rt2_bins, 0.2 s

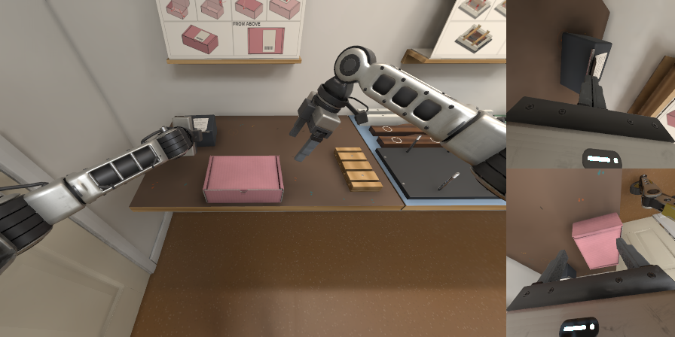R 513 -117 155, 0 38 -93, -100 0 0, 90. L 655 203 92, 88 5 -46, 46 3 89, 0. Base. Head 0 47. Camera 120 0 480, 68 0 -73, 0 -100 0

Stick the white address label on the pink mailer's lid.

0 128 128 127 128 128 128 46 125 128 143 128 128 128 255 128 128 128 128 128
